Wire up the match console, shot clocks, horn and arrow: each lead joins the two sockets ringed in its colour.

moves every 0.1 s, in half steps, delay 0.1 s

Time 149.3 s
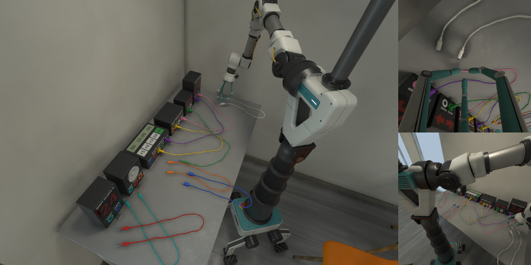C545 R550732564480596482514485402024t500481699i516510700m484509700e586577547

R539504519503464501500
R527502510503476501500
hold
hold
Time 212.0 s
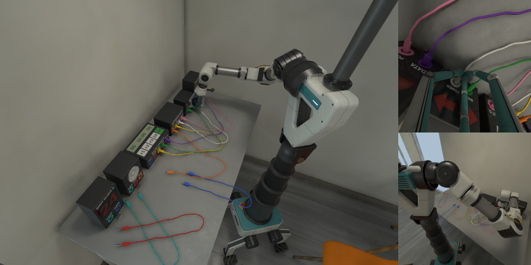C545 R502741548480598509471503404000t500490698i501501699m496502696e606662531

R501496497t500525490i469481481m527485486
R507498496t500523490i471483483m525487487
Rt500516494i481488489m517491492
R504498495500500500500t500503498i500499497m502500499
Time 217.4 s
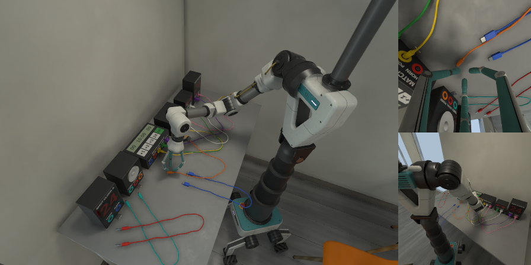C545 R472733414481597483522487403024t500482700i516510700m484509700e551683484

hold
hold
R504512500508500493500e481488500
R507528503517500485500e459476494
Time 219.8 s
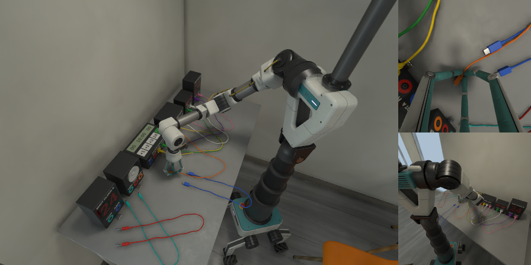C545 R475748416495600500521501402007t500487700i503502700m489507699e539676482

Rt500515495i483490491m517490493
Rt500525489i471482482m528484485
Rt500533484i461476473m535479478
Rt500529487i464478477m530482483
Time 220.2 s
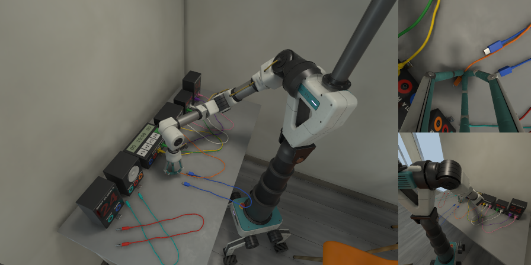C545 R474748416495600500521501402000t500490699i502502699m496503696e539676482

Rt500523490i471482483m522487489
hold
R502496499
R502484499500502500500
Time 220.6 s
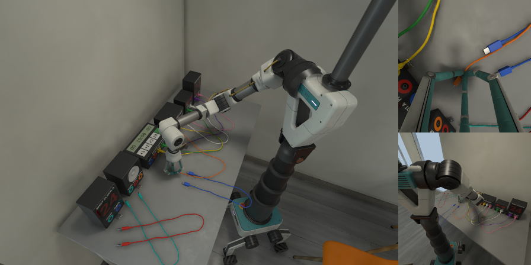C545 R474748416495600500521501402000t500490699i502502700m496503696e539676482

R501468497500506500500
R496438493499514503500e478476511
R490420483499524503500e458458511
R464426459499532503500e439452480
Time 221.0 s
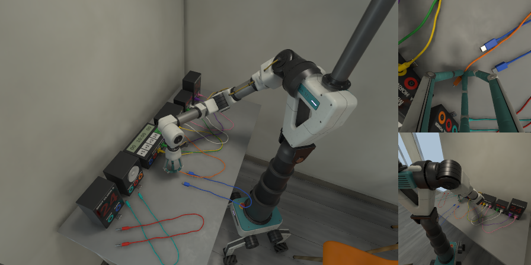C545 R473739415494600500513501401000t500490699i502502700m496503696e536672483

R441448433501536502500e433458435
R423468411501536502500e429456405
R417480408501536502500e436454394
R416506434499534503500
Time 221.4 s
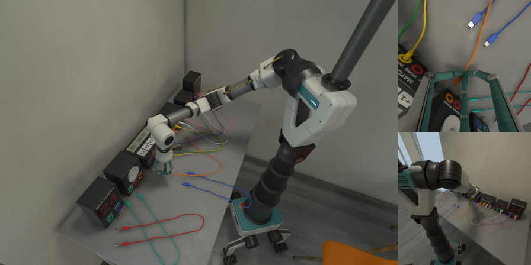C545 R461732402493600502491501400000t500490699i502502700m496503696e524664469

R422530463500532504500t500526489i467480480m525485487
R440546494500524504500t500529487i464478477m529483484
R457542507499516503500t500532485i460476474m532481481
R477528509
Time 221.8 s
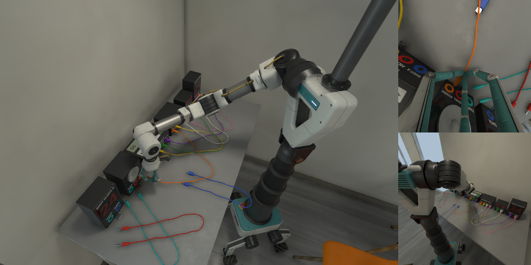C545 R449739398493600503474501403000t500490699i502502700m496502696e520661457

Rt500525489i468481481m524486487
R500500500t500523490i471483483m521487489
hold
R504498500501500502500
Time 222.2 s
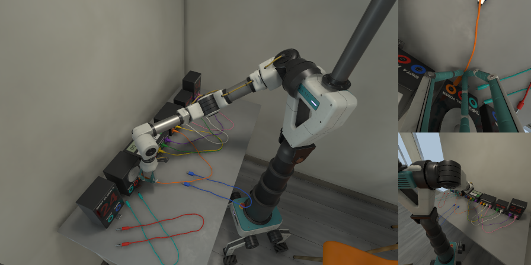C545 R447741399493600503473501404000t500490699i502502700m496503696e519661457

hold
hold
hold
hold
R493500500501502502500
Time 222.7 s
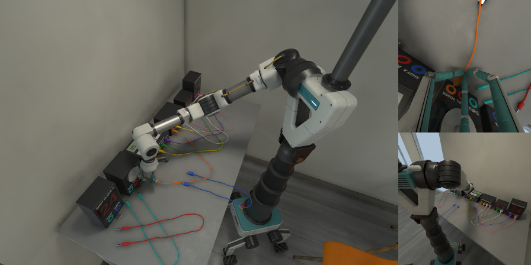C545 R447741399492600503473501404000t500490699i502502700m496503696e520661457

R487504501501504502500
R484502500
R487500501
R490498503
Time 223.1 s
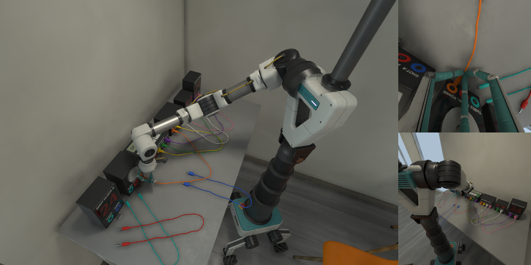C545 R444742399492600504472501404000t500490699i502502700m496503696e519659455

R491498505
R493496504
R492496502
R490496503t500526489i467480480m525485487
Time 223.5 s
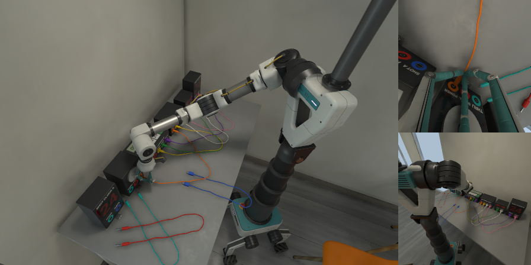C545 R443742400491600504472501404000t500490699i502502700m496503696e518659454

Rt500529487i464478477m529483484
R493496504500502500500t500532485i460476474m532481481
hold
hold
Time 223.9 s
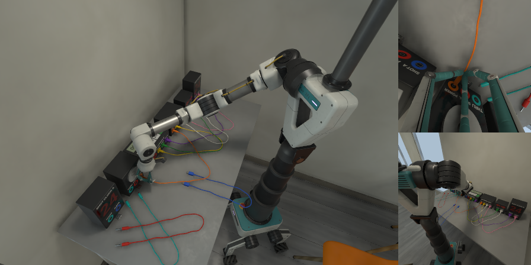C545 R443742400490599504472501404000t500490699i502502700m497502696e518659455

hold
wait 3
R495492503501502506500t500539480i452472465m540476473
R495490503506502515500t500541478i450471462m541475471
R498490504508502521500m542475471
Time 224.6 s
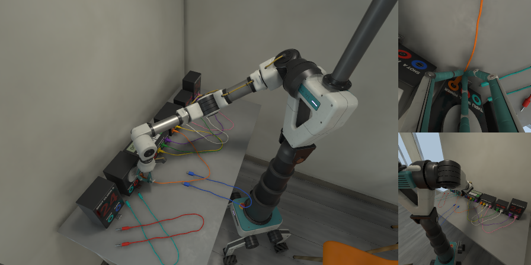C545 R442742400486599505472501404000t500490699i502502699m497503696e519660456

R498492504508502521500t500541478
R492494507506502515500
R486494511
R481494516
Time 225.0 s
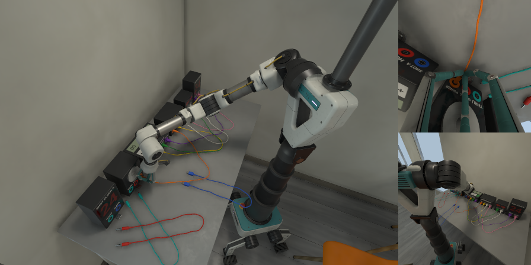C545 R442741400478597509471502404000t500491699i502502699m498503696e520662458

R480494517502500503500
R485494514
hold
Rt500534483i452472466m536475475
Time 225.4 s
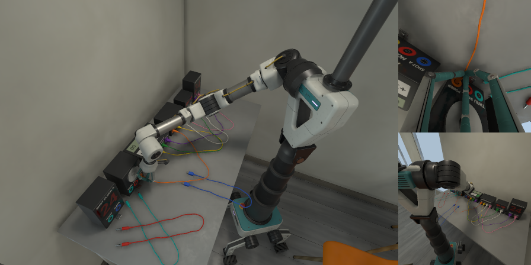C545 R441740401478597509471502404000t500494697i504502700m500504695e520661458

Rt500530486i457475471m530479480
Rt500525489i463479477m525482485
Rt500520492i469482482m519486490
Rt500515495i475486487m513489494
Rt500510498i482490491m507493497
Rt500504500i488493495m500497500
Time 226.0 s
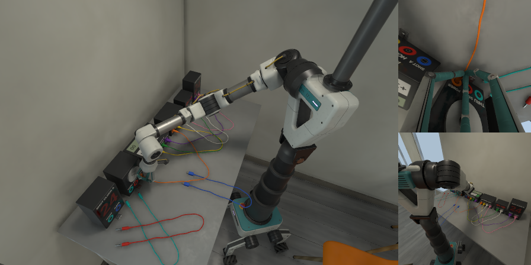C545 R441740401478597509471502404000t500493697i505503701m499504696e520661458

Rm499497500
hold
Rm500496500
R494500506
R499498503
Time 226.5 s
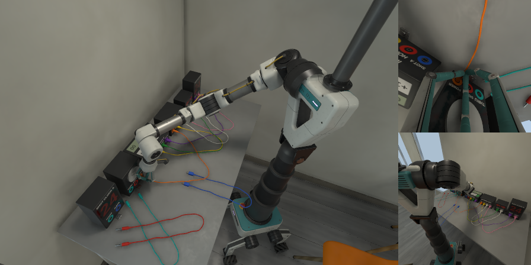C545 R440740401477597509471502404000t500493698i507503702m499504697e520661459

R504498500e495496503
R508498498500500500500
Rt500501499i491496495m498499500
Rt500494500i502502497m492503501
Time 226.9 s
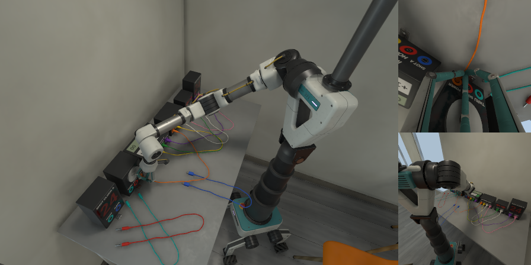C545 R441740401477597509471502404000t500493698i506503701m497504697e519661460

Rt500489501i509505498m488505502
Rt500489502i511505500m490505502
Rt500495501i509504501m490504502
Ri503502500m492502501
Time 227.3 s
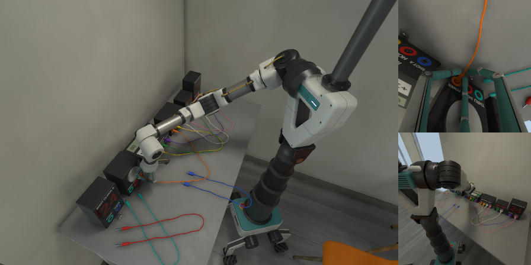C545 R441740401477597509471502404021t500482699i515508699m488509699e520661460

Rm493502501
hold
hold
R506476499m494501500
R521456499
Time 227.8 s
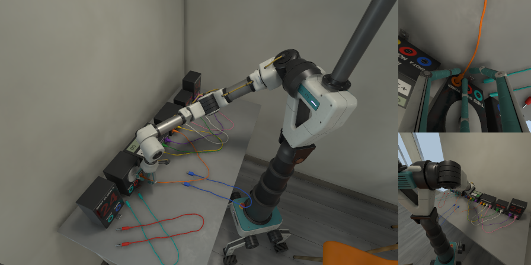C545 R442740401477597509471502404024t500481699i516510699m485510700e520661460

R549444508496504500500
R582446516493504500500m500499500
R606458525490504499500m504499500
R618468530488504500500
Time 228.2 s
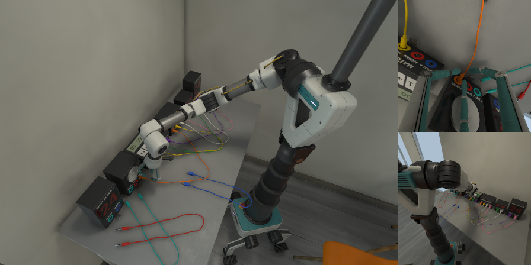C545 R451731402476597507470499405027t500481699i516510699m480510700e523663472

R623486531488506500500m503499500
R625500530488506500500
R625510530490506499500
R624514528490504499500
